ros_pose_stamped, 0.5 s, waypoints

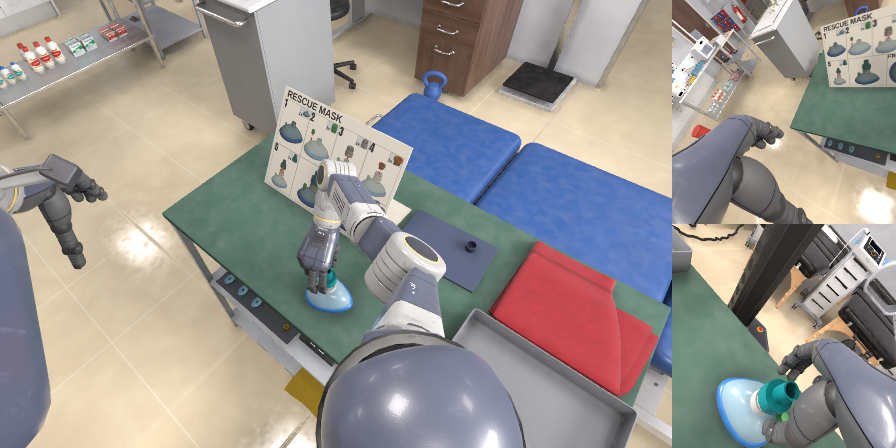R 505 -179 104, 0 0 -100, -84 54 0, 55, tips 15 11 124, 24 81 125, 6 81 125, -10 40 66, -21 39 60. L 432 146 470, 0 0 -100, -100 0 0, 96, tips 15 12 123, 21 -106 124, 4 -106 125, -13 -107 122, -28 -104 102. Base. Camera 42 -163 888, 61 -6 -79, -16 -99 -5
right_pose: {position: {x: 0.5050, y: -0.1786, z: 0.1040}, orientation: {x: 0.481, y: -0.877, z: -0.001, w: 0.000}}
right_gripper: {position: 0.0550}
right_thumb: {thumb_x: 0.0147, thumb_y: 0.0114, thumb_z: 0.1239}
right_index: {index_x: 0.0240, index_y: 0.0814, index_z: 0.1252}
right_middle: {middle_x: 0.0057, middle_y: 0.0814, middle_z: 0.1251}
right_ring: {ring_x: -0.0097, ring_y: 0.0398, ring_z: 0.0656}
right_little: {little_x: -0.0214, little_y: 0.0392, little_z: 0.0597}
left_pose: {position: {x: 0.4319, y: 0.1456, z: 0.4701}, orientation: {x: 0.707, y: -0.707, z: -0.001, w: 0.001}}
left_gripper: {position: 0.0960}
left_thumb: {thumb_x: 0.0150, thumb_y: 0.0120, thumb_z: 0.1231}
left_index: {index_x: 0.0211, index_y: -0.1057, index_z: 0.1242}
left_middle: {middle_x: 0.0040, middle_y: -0.1062, middle_z: 0.1253}
left_ring: {ring_x: -0.0126, ring_y: -0.1069, ring_z: 0.1215}
left_little: {little_x: -0.0282, little_y: -0.1044, little_z: 0.1022}
base: {forward: 0.0000, left: 0.0000, turn_left: 0.000}

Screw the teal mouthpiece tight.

right_pose: {position: {x: 0.5046, y: -0.1797, z: 0.1033}, orientation: {x: 0.481, y: -0.877, z: -0.001, w: 0.000}}
right_gripper: {position: 0.0439}
right_thumb: {thumb_x: 0.0147, thumb_y: 0.0174, thumb_z: 0.1239}
right_index: {index_x: 0.0240, index_y: 0.0764, index_z: 0.1252}
right_middle: {middle_x: 0.0067, middle_y: 0.0764, middle_z: 0.1251}
right_ring: {ring_x: -0.0097, ring_y: 0.0397, ring_z: 0.0656}
right_little: {little_x: -0.0212, little_y: 0.0393, little_z: 0.0598}
left_pose: {position: {x: 0.4315, y: 0.1444, z: 0.4703}, orientation: {x: 0.707, y: -0.707, z: -0.001, w: 0.000}}
base: {forward: 0.0001, left: 0.0000, turn_left: 0.000}
